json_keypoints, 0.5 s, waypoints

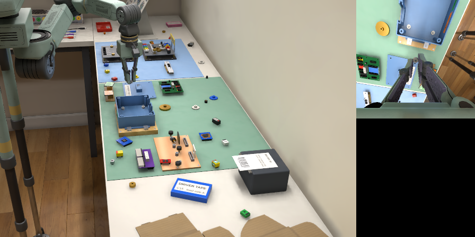R 564 29 899, 0 1 -100, -98 -22 0, 11. Base. Camera 437 -1542 1578, 17 86 -48, 98 -19 2
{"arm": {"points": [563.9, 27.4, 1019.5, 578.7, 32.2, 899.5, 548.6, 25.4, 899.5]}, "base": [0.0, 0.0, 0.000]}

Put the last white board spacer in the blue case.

{"arm": {"points": [569.7, -144.2, 1005.5, 584.0, -144.2, 885.5, 555.9, -144.4, 885.4]}, "base": [0.0, -0.1, 0.000]}
